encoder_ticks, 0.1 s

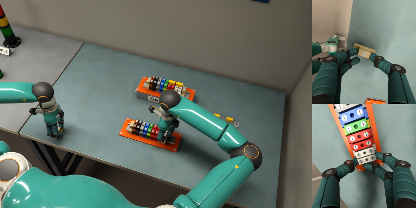R joints 106 59 -62 110 -90 95 -91, 487 -112 54, 4 2 -100, 97 -25 4, 18, tips 0 -18 144, 12 29 147, -12 5 141. L joints 128 103 -101 135 -82 76 69, 373 305 39, -1 0 -100, 98 21 -1, 21, tips 0 20 145, 12 -20 147, -12 -17 146. Torso joints 354. Base. Camera -114 -260 1051, 58 19 -79, 33 -95 2
3251,2716,1341,3301,1022,3127,1018,18,0,-18,144,12,29,147,-12,5,141,3501,3220,899,3585,1118,2913,2828,21,0,20,145,12,-20,147,-12,-17,146,354,0,0,2048

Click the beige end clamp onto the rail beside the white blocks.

3237,2708,1327,3295,1006,3117,1015,3,0,1,136,12,3,140,-12,5,141,3517,3223,917,3577,1146,2940,2819,0,0,-1,136,12,-3,141,-12,-2,141,353,0,0,2048
